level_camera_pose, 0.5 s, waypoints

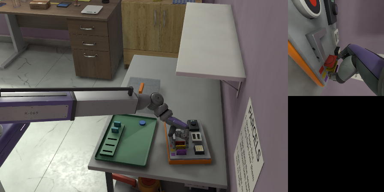R 168 939 900, 4 71 -70, 100 -1 5, 21, tips 15 17 122, 15 73 123, 7 33 70, -8 29 64, -18 31 56. Base. Camera 997, 0 59 80, 100 0 0
R542735475504571430600499505021t500500500i500500500m500500500r500500500l500500500 B500500500

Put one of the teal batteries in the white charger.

R542731475504571430600499505030t500496500i500508500m499501509r500501506l501500508
